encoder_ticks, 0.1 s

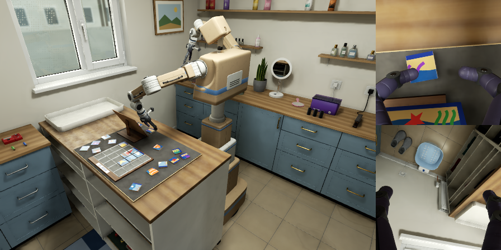R joints 130 17 -97 89 -84 25 51, 439 -134 1247, 27 11 -96, -39 92 0, 126, tips 0 -74 146, 0 74 147. L joints 61 84 -91 94 -56 22 97, 251 452 896, 0 -45 -89, -100 4 -2, 53, tips 0 35 133, 0 -34 134. Torso joints 594. Base. Camera -882 1333 1675, 59 -66 -47, -75 -67 0
3529,2244,946,3060,1090,2330,2627,126,0,-74,146,0,74,147,2737,3008,1017,3116,1415,2294,3146,53,0,35,133,0,-34,134,594,0,0,2048

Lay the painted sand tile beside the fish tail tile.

3530,2244,947,3062,1089,2331,2628,126,0,-74,146,0,74,147,2718,2969,1027,3075,1463,2307,3250,53,0,35,133,0,-35,134,594,0,0,2048
